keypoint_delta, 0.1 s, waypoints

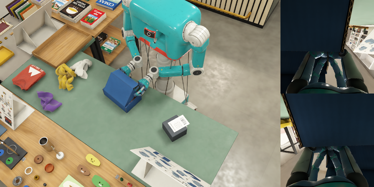R -296 1386 1087, -78 9 -62, 34 -77 -54, 2, tips 0 -8 120, 8 0 120, 0 7 120, -9 0 120. L -157 1390 953, -65 8 -76, 53 77 -37, 3, tips 0 9 120, 7 0 119, 0 -7 120, -9 0 121. Base. Camera 1501, -7 82 57, 100 8 0

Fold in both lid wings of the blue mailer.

R503501498497506504505491493t500490503i509500502m500509502r493500502 L500503499498499501503506498t500484488i478500482m500525479r527500479 B501500500
